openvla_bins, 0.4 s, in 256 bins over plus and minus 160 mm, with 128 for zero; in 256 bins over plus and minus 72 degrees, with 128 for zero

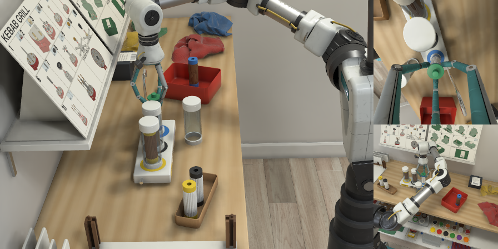R -102 -73 1759, 5 84 54, -63 -40 67, 35, tips 0 -24 199, 20 11 199, -21 12 199. Base. Camera 1042, -5 -84 -54

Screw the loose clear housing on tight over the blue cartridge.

128 128 128 128 128 128 90 128 116 128 139 134 129 118 134 129 128 128 128
